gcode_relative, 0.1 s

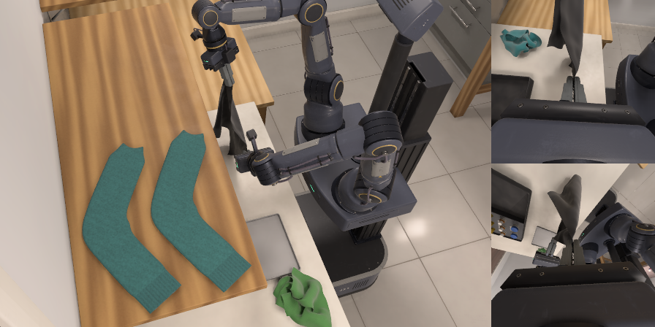R 412 -169 352, -21 31 -93, -82 -58 -1, 2. L 404 0 197, 0 -74 -67, -100 0 0, 2. Base. Camera 724 866 1466, -20 -54 -82, -95 30 3

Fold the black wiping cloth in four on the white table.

T1 G91 G1 X-2.3 Y-2.1 Z-3.6 A1.7 B1.2 C-3.0 S0.1
T2 G91 G1 X-1.9 Y4.2 Z7.2 A3.1 B0.1 C0.0 S0.1
